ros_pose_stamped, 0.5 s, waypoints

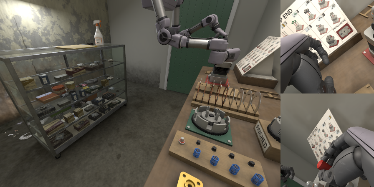R 505 38 1044, -28 96 0, 96 28 4, 14, tips 15 31 124, 22 60 125, 5 60 125, -12 43 55, -28 40 51. L 430 315 1052, 0 0 -100, -100 0 0, 13, tips 15 -27 109, 23 -66 110, 5 -43 74, -11 -40 66, -27 -37 59. Base. Camera 491 -970 1143, -50 73 -46, 82 57 1
right_pose: {position: {x: 0.5055, y: 0.0380, z: 1.0442}, orientation: {x: -0.412, y: -0.576, z: -0.434, w: 0.557}}
right_gripper: {position: 0.0137}
right_thumb: {thumb_x: 0.0147, thumb_y: 0.0315, thumb_z: 0.1241}
right_index: {index_x: 0.0216, index_y: 0.0603, index_z: 0.1252}
right_middle: {middle_x: 0.0050, middle_y: 0.0600, middle_z: 0.1250}
right_ring: {ring_x: -0.0118, ring_y: 0.0429, ring_z: 0.0553}
right_little: {little_x: -0.0277, little_y: 0.0398, little_z: 0.0507}
left_pose: {position: {x: 0.4304, y: 0.3151, z: 1.0517}, orientation: {x: 0.708, y: -0.706, z: 0.000, w: 0.001}}
left_gripper: {position: 0.0130}
left_thumb: {thumb_x: 0.0153, thumb_y: -0.0268, thumb_z: 0.1086}
left_index: {index_x: 0.0227, index_y: -0.0664, index_z: 0.1097}
left_middle: {middle_x: 0.0050, middle_y: -0.0431, middle_z: 0.0738}
left_ring: {ring_x: -0.0113, ring_y: -0.0400, ring_z: 0.0657}
left_little: {little_x: -0.0270, little_y: -0.0375, little_z: 0.0593}
base: {forward: 0.0000, left: 0.0000, turn_left: 0.000}

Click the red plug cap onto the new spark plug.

right_pose: {position: {x: 0.5052, y: 0.0380, z: 1.0286}, orientation: {x: -0.413, y: -0.576, z: -0.433, w: 0.556}}
right_gripper: {position: 0.0000}
right_thumb: {thumb_x: 0.0163, thumb_y: 0.0474, thumb_z: 0.1187}
right_index: {index_x: 0.0207, index_y: 0.0524, index_z: 0.1226}
right_middle: {middle_x: 0.0050, middle_y: 0.0533, middle_z: 0.1218}
right_ring: {ring_x: -0.0116, ring_y: 0.0421, ring_z: 0.0559}
right_little: {little_x: -0.0275, little_y: 0.0399, little_z: 0.0506}
left_pose: {position: {x: 0.4307, y: 0.3151, z: 1.0518}, orientation: {x: 0.708, y: -0.706, z: 0.000, w: 0.001}}
left_gripper: {position: 0.0132}
left_thumb: {thumb_x: 0.0155, thumb_y: -0.0272, thumb_z: 0.1081}
left_index: {index_x: 0.0229, index_y: -0.0664, index_z: 0.1097}
left_middle: {middle_x: 0.0050, middle_y: -0.0433, middle_z: 0.0736}
left_ring: {ring_x: -0.0115, ring_y: -0.0401, ring_z: 0.0654}
left_little: {little_x: -0.0271, little_y: -0.0378, little_z: 0.0589}
base: {forward: 0.0000, left: -0.0001, turn_left: 0.000}
